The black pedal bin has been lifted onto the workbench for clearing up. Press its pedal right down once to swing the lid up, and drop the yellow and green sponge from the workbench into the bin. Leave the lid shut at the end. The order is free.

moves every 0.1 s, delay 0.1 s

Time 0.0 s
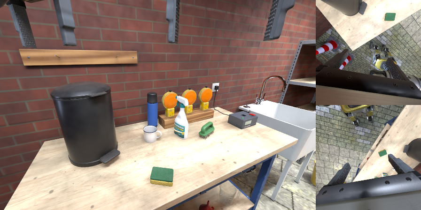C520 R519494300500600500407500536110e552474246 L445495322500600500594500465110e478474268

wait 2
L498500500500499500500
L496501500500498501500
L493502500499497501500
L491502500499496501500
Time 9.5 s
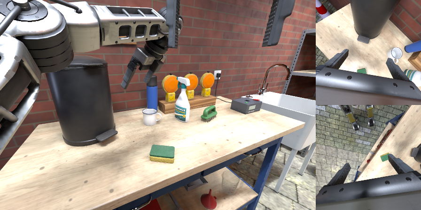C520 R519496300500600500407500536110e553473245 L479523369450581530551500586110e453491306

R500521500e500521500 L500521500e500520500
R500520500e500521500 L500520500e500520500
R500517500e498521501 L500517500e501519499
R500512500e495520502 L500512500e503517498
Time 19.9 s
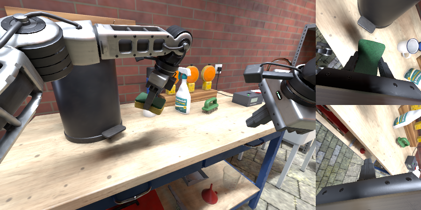C520 R558539325495579561512440579000e601488232 L490535359461588528532484594053e449497310

R466509517502507517500 L477442504512508513500
R455512524502509522500 L477442504512507512500
R449513527503511525500e478498530 L477442503512507512500
R447513528503511526500e472497530 L477442503511507512500
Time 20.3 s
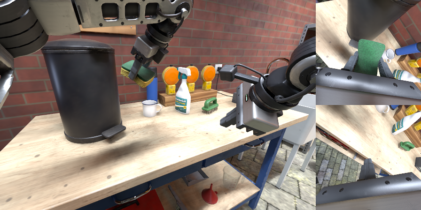C520 R542543333481574565536444575000e597489240 L481510361451572548546475585053e447486301

R448512527503510526500e468497529 L480447502510507511500
R449512526503510526500e473506531 L484456502508506509500
R447512525502509524500e483523538 L487466502506504506500
R445512525501506523500e487535541 L490475502505503504500
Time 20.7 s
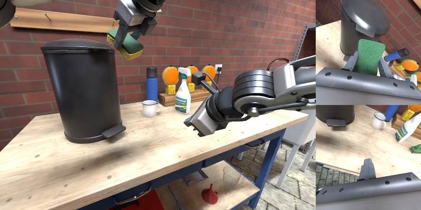C520 R520549345466561571566461565000e585489254 L473489362446557562558472577053e443480294

R445512525501504521500e484539540 L494484501504502503500
R443511523501502518500e479540537
R442510521501499515500e473539533 L500499500
R442511519500497513500e467535527
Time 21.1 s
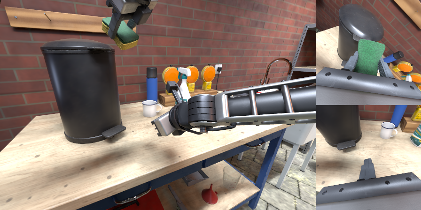C520 R495554355454550573577481561000e577504271 L470483362446553565561471574053e442478291

R441511517500495511500e461531522
R441510516500494509500e455527518
R445510515500494508500e454523512
R453509513500495507500e458521507
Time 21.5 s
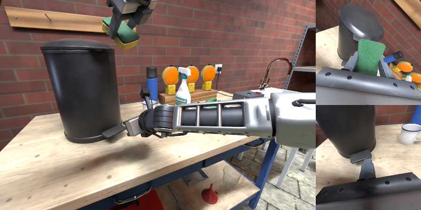C520 R470559362441542569574494567000e560517280 L470483362446553565561471574053e442478291

R464506510500496506500e467520504
R474503508501497504500e477519502
R484501506501498503500e485515502
R493501503
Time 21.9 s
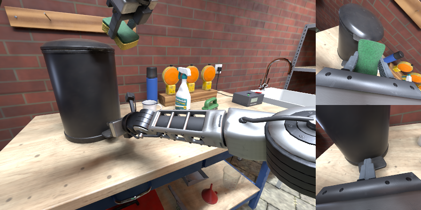C520 R455562365434538565570500571000e545526283 L470483362446553565561471574053e442478291

hold
hold
hold
R501509501e502511502
R501517501e502518503
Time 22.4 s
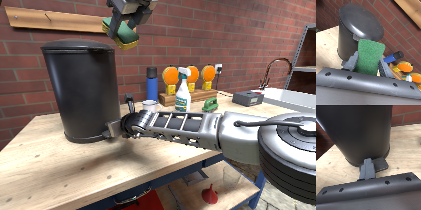C520 R454562366433537565570500572000e543528283 L470483362446553565561471574053e442478291

R501519501e503523503
R501516501e503521502
R501515501e501516501
R501521500
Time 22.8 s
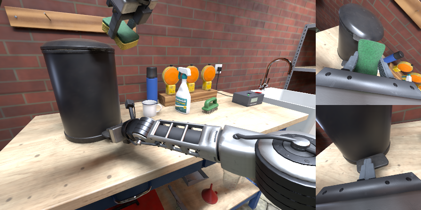C520 R454567366433535565570500572000e545536284 L470483362446553565561470574053e442478291

R500525500
R500526500
R500524499
R500521499 L497501504
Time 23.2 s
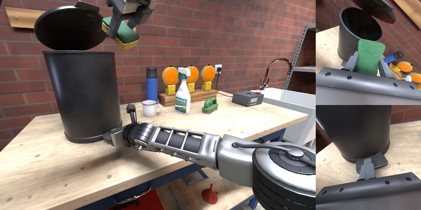C520 R454571367432534566570500572000e545540285 L470483362446553566561470574053e442478292

L489500509
L478499515
L468499521
L461498525
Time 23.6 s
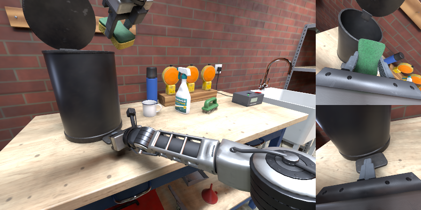C520 R454574367433535565570500572000e544542284 L466482365446553565561471574053e439479292

L459498527
L458499527
L459500527
L459502527
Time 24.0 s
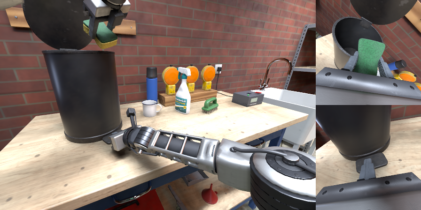C520 R454574367433535565570500572000e544542284 L449481376446553565561471574053e431482294

L459507527e484513510
L461510525e483514510
L469511520e486513508
L480509514e490512507
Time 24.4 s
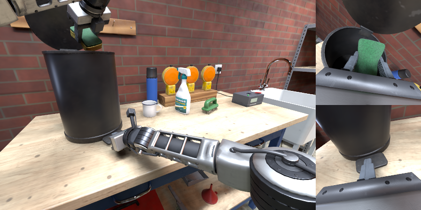C520 R454575367433535565570500572000e544542284 L431484387446553565560471574053e425488298

L490506508e495508504
hold
hold
hold
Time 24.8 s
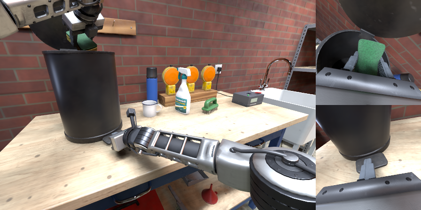C520 R454574367433535565570500572000e544542284 L426486390446553566561470574053e422491300

hold
hold
hold
L500502502
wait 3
L499501501500500500540
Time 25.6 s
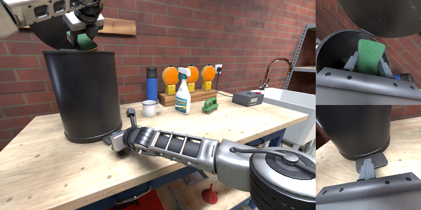C520 R454575367433535565570500572000e544542284 L426486390446553565561470574053e422491300

L499501501500500500540
L499501502500500500540
hold
L500501501
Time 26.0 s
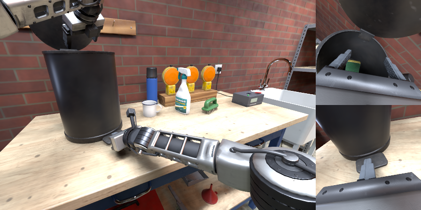C520 R454575367433535565570500572000e544542284 L426486390446553566561470574095e422491300

hold
L504498497
L511494490
L521490480
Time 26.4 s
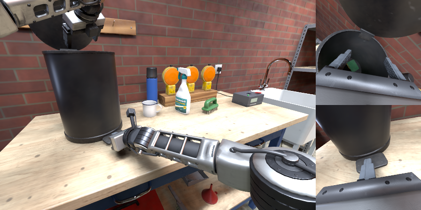C520 R454574367433535565570500572000e544542284 L427486389446553566561470574095e422491300

L529490472
L533493468
L534497467499500500500
L534501467
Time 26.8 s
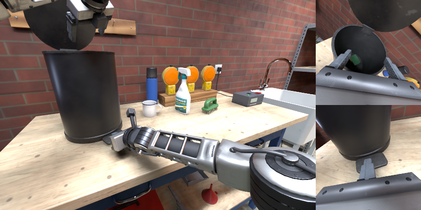C520 R454575367433535565570500572000e544542284 L440482376446552566561470574095e424487296

L535503467
R500504499 L530504472
R500497499 L522503479
R500489500 L513502488
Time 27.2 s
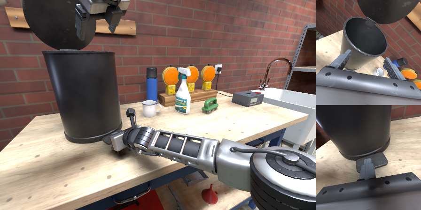C520 R454574366433536565570500572000e544542284 L454482363446552566561471574095e426483293

R500482500e502490500 L506501495
R500479499e503490500
R500476500e502488500
R500480500 L499500500
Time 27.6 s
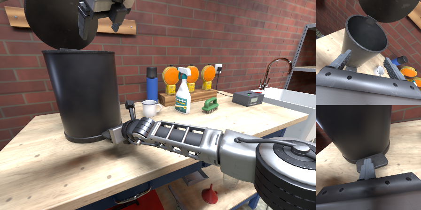C520 R455567366434537565570500571000e545538284 L456483360446553565561471574095e428483293

R500491500
R500498500
hold
hold
